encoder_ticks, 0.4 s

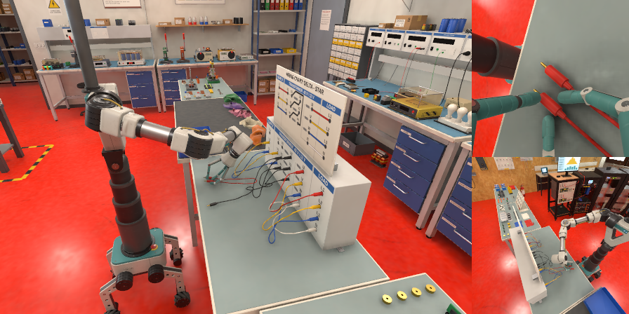R joints 75 28 -95 82 114 -86 71, 457 -63 815, -57 22 -79, 74 -28 -61, 26, tips 0 -20 200, 17 8 199, -18 7 199. Torso joints 394. Base. Camera 258 -1279 1619, 24 85 -48, 96 -28 -1
2898,2365,967,2980,3342,1066,2857,26,0,-20,200,17,8,199,-18,7,199,394,0,0,2048

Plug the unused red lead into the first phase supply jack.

2897,2366,965,2981,3341,1068,2858,14,0,-20,200,-9,-3,189,9,-3,189,394,0,0,2048
